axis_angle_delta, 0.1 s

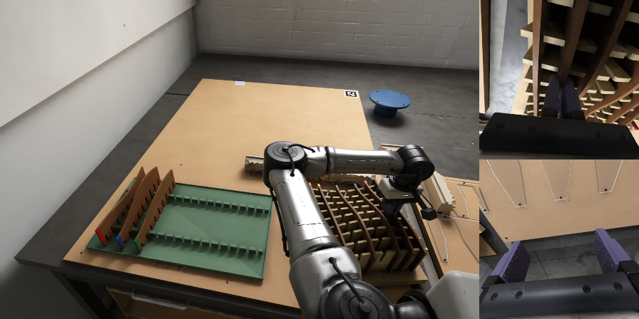R 379 -360 220, 0 0 -100, 0 -100 0, 94. L 469 37 129, 0 0 -100, -25 97 0, 6. Camera -130 357 756, 75 16 -64, 20 -98 -1

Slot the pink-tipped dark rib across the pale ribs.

right position: 0.0 0.0 0.0
left position: 0.0 0.0 -0.3; gripper: 0.0
